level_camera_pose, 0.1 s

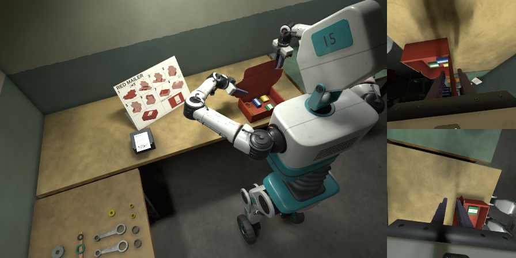R 445 915 1117, 0 100 0, 37 0 -93, 28. L 231 963 989, 71 64 29, -38 0 93, 40. Base. Camera 1895, -6 80 60, 100 7 0
R611729529500600500537500407028 L558741497571564529462500593040 B500500500

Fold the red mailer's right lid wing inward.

L558741497571564529462500593000
